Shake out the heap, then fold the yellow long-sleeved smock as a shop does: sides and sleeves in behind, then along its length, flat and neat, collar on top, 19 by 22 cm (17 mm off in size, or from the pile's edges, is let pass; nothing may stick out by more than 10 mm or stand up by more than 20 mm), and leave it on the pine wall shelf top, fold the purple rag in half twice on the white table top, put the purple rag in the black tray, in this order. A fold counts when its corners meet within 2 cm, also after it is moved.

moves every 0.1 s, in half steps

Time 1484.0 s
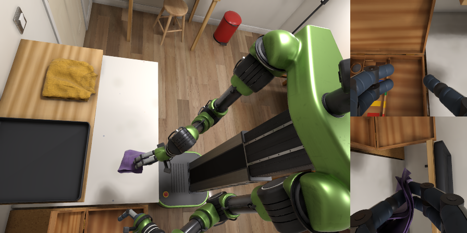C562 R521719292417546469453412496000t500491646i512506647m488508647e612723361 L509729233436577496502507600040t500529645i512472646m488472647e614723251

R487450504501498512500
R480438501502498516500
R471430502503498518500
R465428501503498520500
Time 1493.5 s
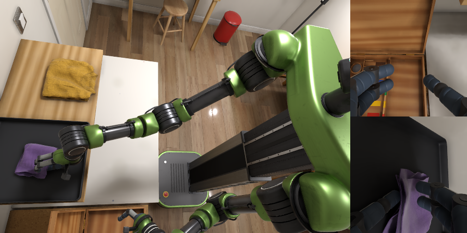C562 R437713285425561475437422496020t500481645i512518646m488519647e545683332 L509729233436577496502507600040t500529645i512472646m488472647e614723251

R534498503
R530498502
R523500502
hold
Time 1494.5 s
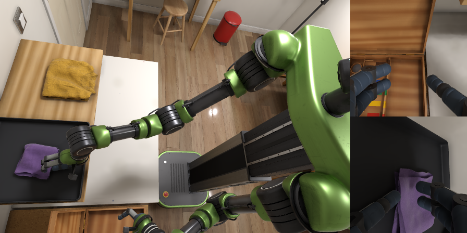C562 R442713285425561475437422497021t500480646i512519646m488519647e549688333 L509729233436577496502507600055t500537646i512465647m488465647e614723251

R509458504498500507500t500496500i500504500m500504500 Lt500501500i500499500m500498500
R516444506497500511500t500488500i500512500m500512500 Lt500503500i500497500m500496500
R522436506495500514500t500480500i500520500m500520500 Lt500510500i500490500m500490500
R534432511494502516500t500479500i500522500m500521500 Lt500521500i500479500m500480500
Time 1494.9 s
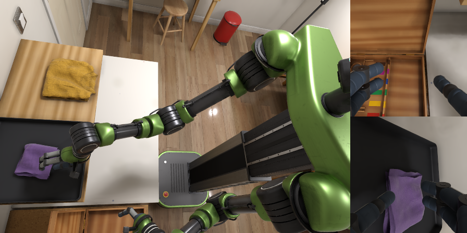C562 R444705285422557474441419498042t500469646i512529647m488529647e550690333 L509729233436577496502507600074t500546646i512456647m488455647e614723251

R545434514493504519500 Lt500525499i500475499m500475499
R557438519491504519500 Lt500521500i500481500m500481500
R568444523491504521500 Li500487499m500487499
R576454527491504521500 Lt500506500i500493500m500493500
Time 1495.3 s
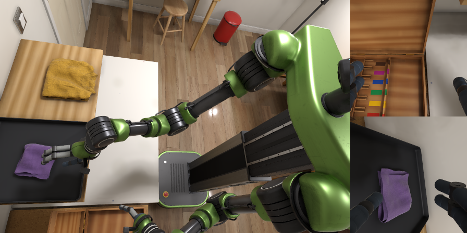C562 R452694288416547473450413503071t500455646i512544647m488543647e557697335 L509729233436577496502507600126t500573646i512429647m488429647e614723251

R578466528491504521500t500496500i500504500m500504500
R576480529492504517500t500488500i500512500m500513500 Li500499500m500499500
R574490529495504514500t500480500i500520500m500520500
R573496530497504511500t500476500i500524500m500524500
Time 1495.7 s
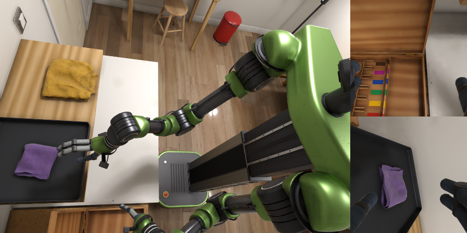C562 R464690292411537473460409508093t500444646i512555647m488555647e567706339 L509729233436577496502507600126t500575646i512426647m488426647e614723251

R571500532496504509500t500481499i500516500m500515500
R572502534496504509500t500489499i500511499m500511499
R572504536496504509500
R575504537496504509500
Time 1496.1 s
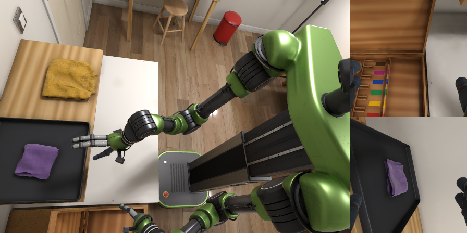C562 R476690297409532474465407510126t500425645i512574646m488573647e578713344 L509729233436577496502507600126t500575646i512426647m488426647e614723251

R575506539496502509500
R576510541496502509500
R576512541496502509500
R576516543496504507500
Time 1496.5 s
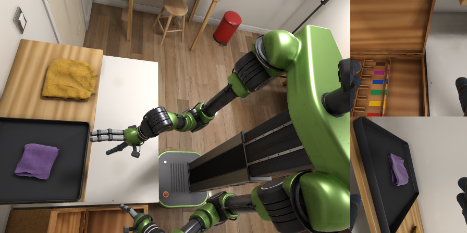C562 R488691304407526475470405513126t500425645i512574646m488574646e590719350 L509729233436577496502507600126t500575646i512426647m488426647e614723251

R577518545498504507500
R569520541498504507500
R560518535498502507500
R542514526
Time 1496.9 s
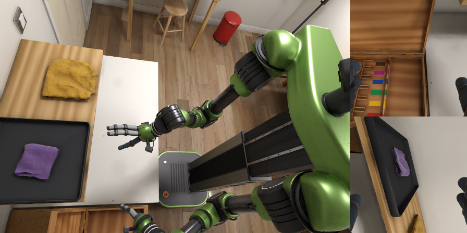C562 R499695310405522477474405514126t500425645i512574646m488574646e604722357 L509729233436577496502507600126t500575646i512426647m488426647e614723251

R528510519
hold
R507502504
hold
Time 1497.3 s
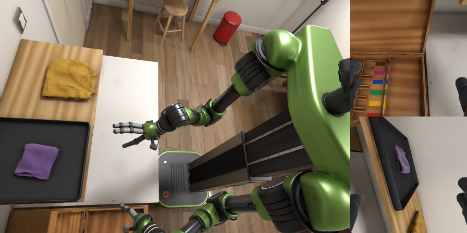C562 R502696312405521476475404515126t500425645i512574646m488574646e609723360 L509729233436577496502507600126t500575646i512426647m488426647e614723251

hold
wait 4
L503498503
R502500499
hold
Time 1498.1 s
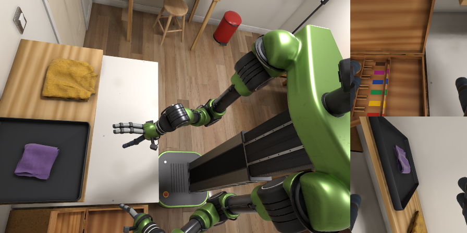C562 R502696312405521476475404515126t500425645i512574646m488574646e609723360 L509729233436577496502507600126t500575646i512426647m488426647e614723251

hold
hold
hold
hold
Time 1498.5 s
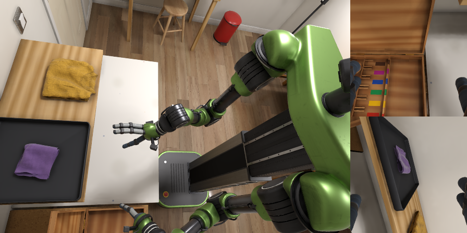C562 R502696312405521476475404515126t500425645i512574646m488574646e609723360 L509729233436577496502507600126t500575646i512426647m488426647e614723251

hold
hold
hold
hold
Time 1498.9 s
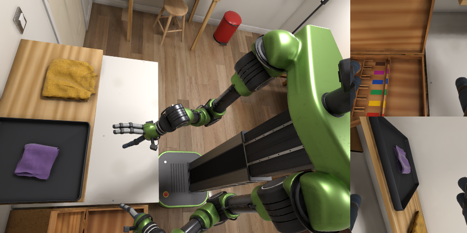C562 R502696312405521476475404515126t500425645i512574646m488574646e609723360 L509729233436577496502507600126t500575646i512426647m488426647e614723251

done
